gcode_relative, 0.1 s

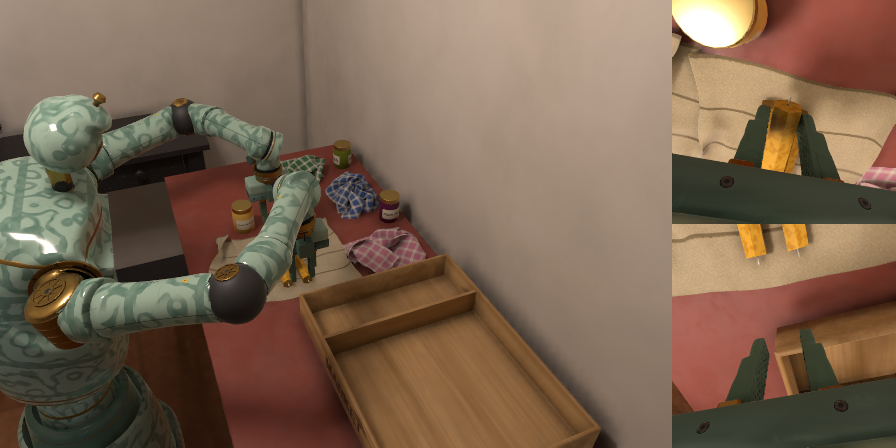R 552 -156 105, 0 -1 -100, 100 0 0, 31. L 557 109 73, 0 0 -100, 100 0 0, 27. Base. Camera 308 -1020 906, 28 75 -60, 93 -35 -1

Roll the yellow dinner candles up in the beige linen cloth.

T1 G91 G1 X1.2 Y17.6 Z-2.0 A0.0 B0.0 C0.0 S71.1
T2 G91 G1 X0.0 Y0.0 Z0.0 A0.0 B0.0 C0.0 S21.0
